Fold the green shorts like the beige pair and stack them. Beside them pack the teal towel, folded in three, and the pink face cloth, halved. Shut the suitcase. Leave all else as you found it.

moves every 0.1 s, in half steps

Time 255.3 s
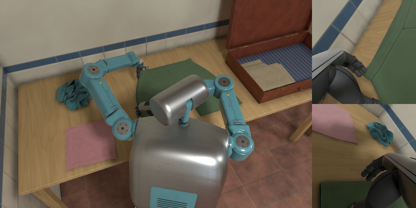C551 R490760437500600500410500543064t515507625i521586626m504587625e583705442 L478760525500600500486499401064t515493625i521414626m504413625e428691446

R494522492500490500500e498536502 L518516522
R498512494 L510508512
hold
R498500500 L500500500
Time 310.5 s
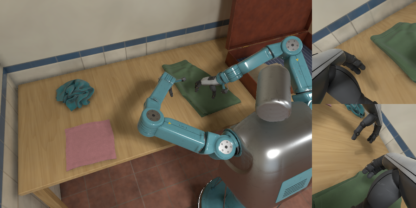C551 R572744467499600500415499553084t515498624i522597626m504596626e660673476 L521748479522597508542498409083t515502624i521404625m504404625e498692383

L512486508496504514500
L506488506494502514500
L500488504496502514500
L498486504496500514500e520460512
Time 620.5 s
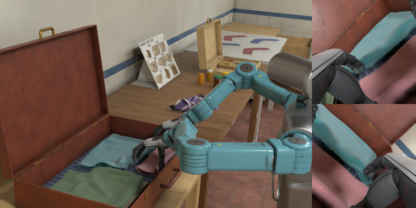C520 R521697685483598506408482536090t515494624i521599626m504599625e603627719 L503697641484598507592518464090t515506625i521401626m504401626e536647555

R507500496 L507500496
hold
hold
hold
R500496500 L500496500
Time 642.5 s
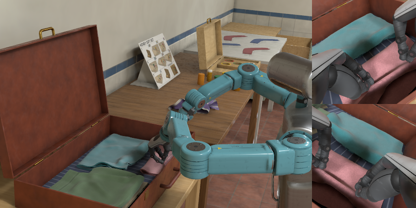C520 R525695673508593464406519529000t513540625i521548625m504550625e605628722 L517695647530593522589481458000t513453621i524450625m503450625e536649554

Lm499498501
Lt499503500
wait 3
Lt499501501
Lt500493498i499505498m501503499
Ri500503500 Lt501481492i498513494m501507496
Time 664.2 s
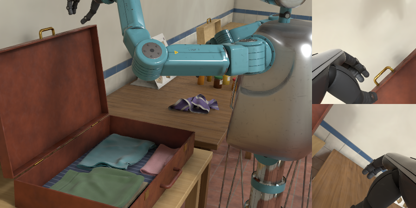C520 R544632747480597515422475557080t515499624i521594626m504594625e640575753 L436560636453585524575553460034t515478625i521428626m504429626e498577562

hold
hold
hold
hold
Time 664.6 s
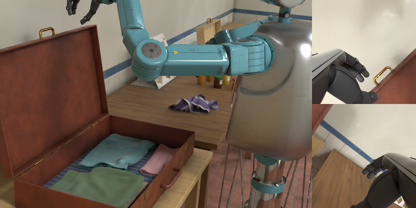C520 R544632747480597515422475557080t515499624i521594626m504594625e640575753 L436561637453585524575553460034t515478625i521428626m504429626e498577562

L492500507t500498500i500502500m500502500
L481502514500498500500t501491498i500505499m500503499
L473502521499496498500t500497500i500502500m500503500
L467500526t500496499i500503499m500502499
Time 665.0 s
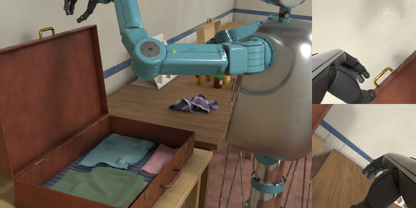C520 R544632747480597515422475557080t515499624i521594626m504594625e640575753 L432561639454585523576552461026t515472624i521432625m504431625e497577565

L458502531499496498500t501488497i499508498m500505499
L455504534499494498500t500499500i500501500m500501500
L455508534t501494499i500503500m500502500
L458508531500496500500t499507502i500497502m500499501
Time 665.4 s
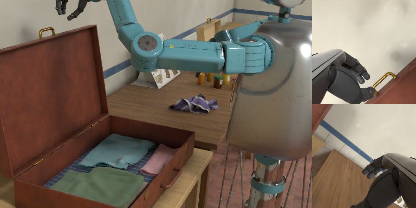C520 R544632747480597515422475557080t515499624i521594626m504594625e640575753 L423562646454586521578550463018t516468623i521435625m504434625e496574576

L460510527502494499500i500498501
L461510526500494497500
L464512523499494498500
L466514519500494500500
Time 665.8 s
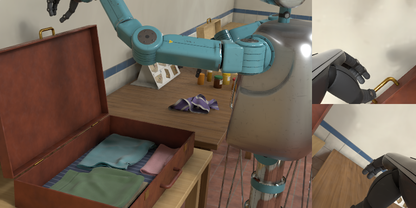C520 R544632747480597515422475557080t515499624i521594626m504594625e640575753 L415564652455587519580548466024t515473624i521433626m504433625e496572586

L469514516500496500500
L471518515499496498500
L472530511
L477540510
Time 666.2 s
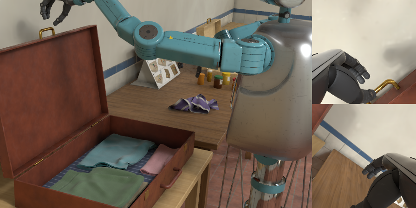C520 R544632747480597515422475557080t515499624i521594626m504594625e640575753 L409568655456588517582547468025t515473624i521433626m504433625e497570593

L481540506
L483534505
L488526505
L491518505
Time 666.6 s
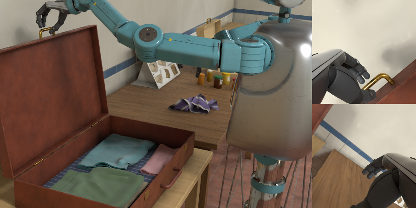C520 R544632747480597515422475557080t515499624i521594626m504594625e640575753 L405576656456588517582548468025t515473624i521433626m504433625e497572596

hold
hold
hold
hold
L498502501t500496500i500504500m500503500
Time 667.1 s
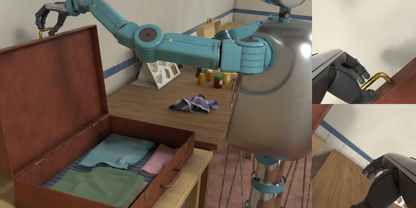C520 R544632747480597515422475557080t515499624i521594626m504594625e640575753 L404577657455588517582548468024t515473624i521433626m504434626e497573596

L496502501t500494500i500506500m500505500
L496502501i500506500m500506500
L498500501t500495500i500506500m500506500
Lt500495500i500506500m500506500
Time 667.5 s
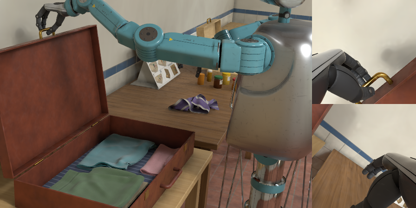C520 R544632747480597515422475557080t515499624i521594626m504594625e640575753 L404577657456588517582548468011t515467625i521441626m504441626e497572597

Lt500495500i500506500m500506500
Lt500500499i500507500m500506500
Lt500501499i500506499m500506499
Lt501489497i500506497m500502498
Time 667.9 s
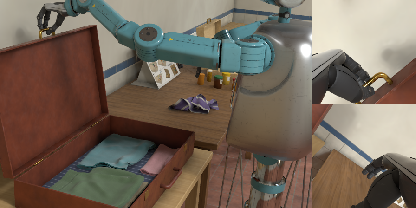C520 R544632747480597515422475557080t515499624i521594626m504594625e640575753 L404577657455588517582548468004t515467624i521447626m504447626e497572597

Lt503476492i499512494m500505497
Lt504466485i498518490m501508495
Lt504468484i498519490m501509495
Lt504469485m501509495
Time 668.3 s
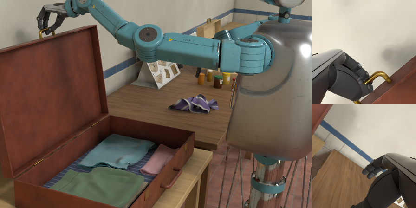C520 R544632747480597515422475557080t515499624i521594626m504594625e640575753 L404578657456588517582547468000t515461623i521449624m505448624e497573597

L503492500501500502500
L504492499m500507496
L510496496
L520496493501500502500
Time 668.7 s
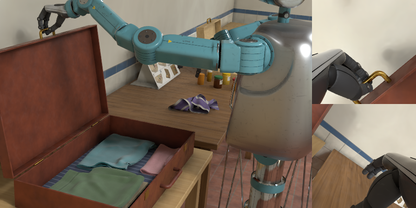C520 R544632747480597515422475557080t515499624i521594626m504594625e640575753 L405579657455588518582548468000t515459623i521449624m504449624e497574596

L532492488
L542490484500500503500e493518450
L549488481500500503500
L554490479503500503500
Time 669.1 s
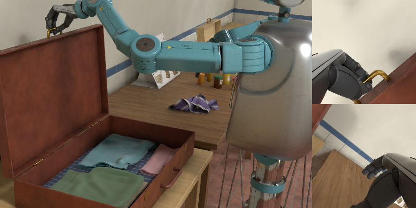C520 R544632747480597515422475557080t515499624i521594626m504594625e640575753 L413577653453586518581550469000t515458623i521448624m504449624e496579586

L557490480503500503500i498520490
L558492478500502503500
L558494478500502503500
L557496480500500503500
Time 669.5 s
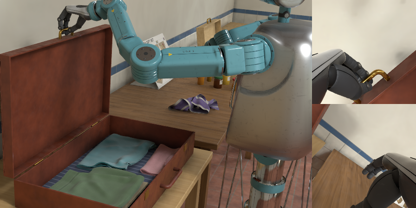C520 R544632747480597515422475557080t515499624i521594626m504594625e640575753 L425577649451585519579553469000t515457622i522448625m504450623e496583575

L557496480500500503500
L557498480501502502500e506504458
L557500480503502503500e507502457
L558502478
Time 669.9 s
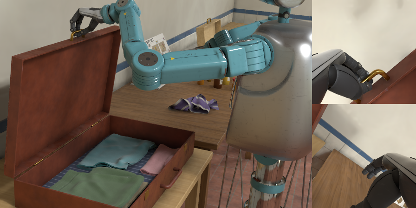C520 R544632747480597515422475557080t515499624i521594626m504594625e640575753 L434577645449583520578555470000t515457622i522448625m504450623e498585565

L557502480500500503500
L557504480500500503500
L557506480501500504500t503474487i497521489
L552506481
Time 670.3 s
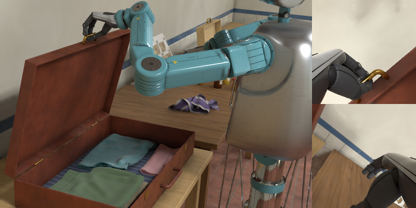C520 R544632747480597515422475557080t515499624i521594626m504594625e640575753 L447579640446581521576558471000t515457622i521449624m504450623e500587558

L545506484
L535504488501500502500
L526502490
L516500494
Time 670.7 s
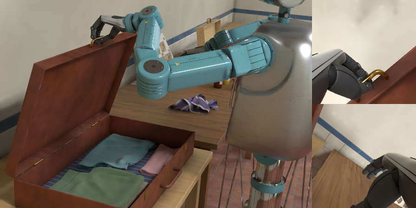C520 R544632747480597515422475557080t515499624i521594626m504594625e640575753 L453581638445581522575559471000t514457622i521449624m504450623e501588553

L509498498
L504496499
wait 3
L500494500 B499500500
L498494501 B497499500
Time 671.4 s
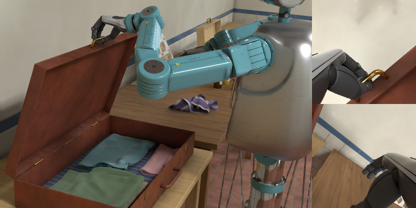C520 R544632747480597515422475557080t515499624i521594626m504594625e640575753 L453581637445581522576559471000t514457622i521449624m504450623e502588553

L496494501 B496499500
L494496502 B496499500
L493496504 B495499500
L490494504 B494498500
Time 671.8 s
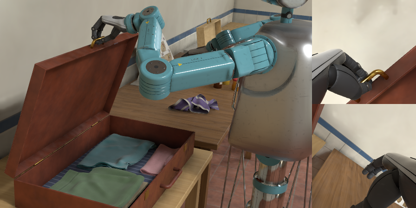C520 R546632746480597515422475557080t515499624i521594626m504594625e642575752 L454581637445581522576559471000t514457622i521449624m504451623e503588553

L488494505 B493498500
L487494506 B492498500
L484496506t505474487i498521489m501507496 B491498500
L483496507 B490497500
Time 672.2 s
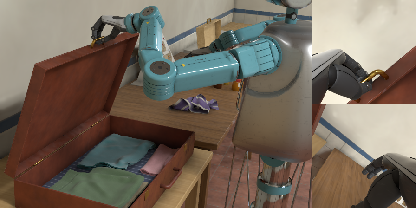C520 R549632745480597515422475557080t515499624i521594626m504594625e645575751 L453581637445581522576559471000t515457622i521449624m505451623e506588554

L480496507 B489497500
L481496509 B488497500
L478496509 B487497500
L477494510 B487496501
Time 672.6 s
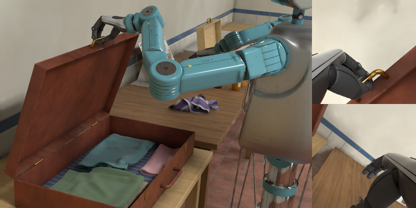C520 R555632743480597515422475557080t515499624i521594626m504594625e650575749 L453581637445581522576559471000t516457623i522449624m506451623e510589554

L477494510e495492512 B487496501
L475496508 B486496500
L474496510 B485496500
L474494510 B485496500
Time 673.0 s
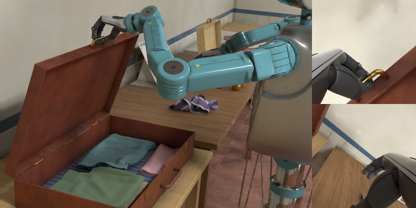C520 R561632740480597515422475557080t515499624i521594626m504594625e656575746 L453581637445581521576559471000t516457623i522449624m506451623e515588555

L472494511 B484496500
L471496509 B484496500
L471496509 B484496500
L471494509 B484496501
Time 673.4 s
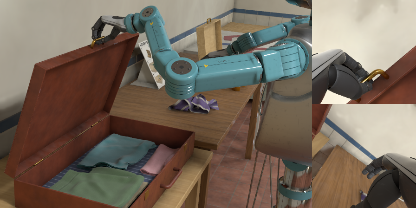C520 R567632738480597515422475557080t515499624i521594626m504594625e663575744 L453581637446581522576559471000t516457623i522450624m506451623e521588557

L471494509t503475487m499506497 B484495501
L470494508 B484495500
L470494508 B484496500
L470494508 B484496500
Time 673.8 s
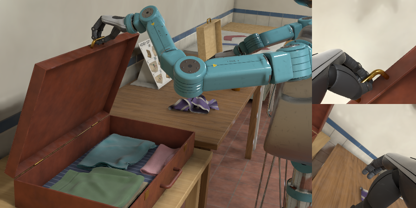C520 R575632735480597515422475557080t515499624i521594626m504594625e670575741 L453581637446581522576559471000t515457623i522450624m505452623e527587559

L471494507 B484496500
L471494507 B484496500
L471494507498500501500m500507496 B485496500
L473494505 B486496501
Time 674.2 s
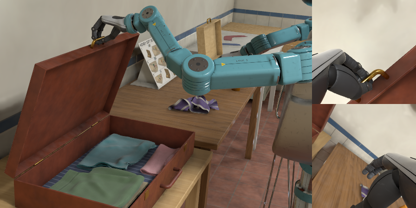C520 R580632733480597515422475557080t515499624i521594626m504594625e676575738 L453581637446581521576558471000t515457623i522450624m504452623e533586562

L474494504 B486496501
L474494504 B486496500
L476494503 B487497500
L479494503 B488497500
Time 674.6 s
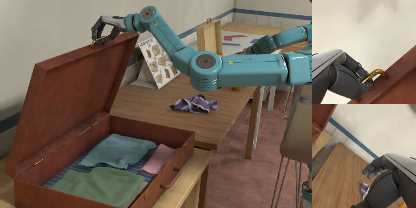C520 R586632731480597515421475557080t515499624i521594626m504594625e682575736 L453581637445581521576558471000t515457622i522449624m504452623e539584565

L479494500t502475488m501507495 B488497500
L479494500 B489497500
L482494500 B490497500
L483494499 B491497500
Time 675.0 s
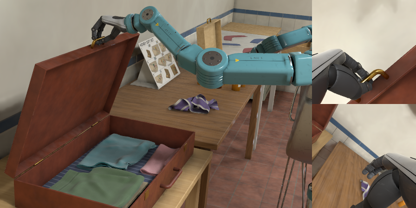C520 R591632729480597515421475557080t515499624i521594626m504594625e687575734 L454581637445581521576558471000t515457623i522450624m503452622e544582568

L486494499m502508495 B492498501
L487494498 B493498501
L490494495 B494499500
L492494494 B495499500
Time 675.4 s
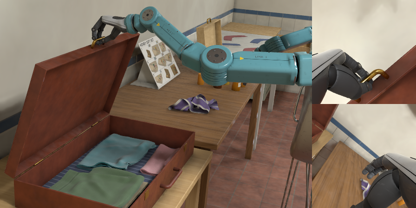C520 R594632728480597515421475557080t515499624i521594626m504594625e690575733 L454581637445581521576559471000t515457623i522450624m503453622e547581570

L492494494 B496499500
L493494492 B497499500
hold
B499500500
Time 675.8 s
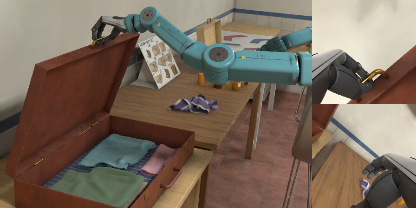C520 R595632727480597515421475557080t515499624i521594626m504594625e691575733 L454581637445581521575559471000t515457623i522450624m503453622e549580572

Lt502475488m502509495
hold
hold
L509498498t502474488m502509494
L517498495501500502500
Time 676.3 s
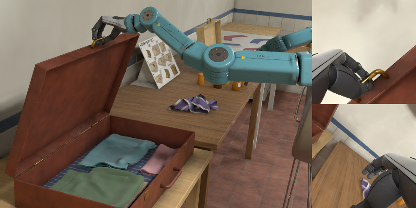C520 R595632727480597515421475557080t515499624i521594626m504594625e691575733 L454581637445581521575559471000t514457623i522450624m503453622e549580571

L527500492
L535504488500500503500
L545508484501500504500
L551512482t503473487i497520490m500505497
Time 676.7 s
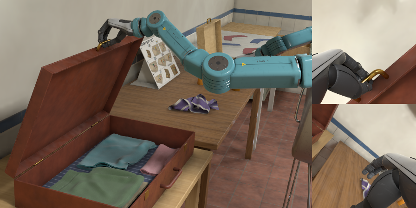C520 R595632727480597515421475557080t515499624i521594626m504594625e691575733 L459583635444580521575560471000t515457623i522450624m505453622e549586564

L552516481503502503500
L554518482
L554518482500500503500
L551520482500500503500
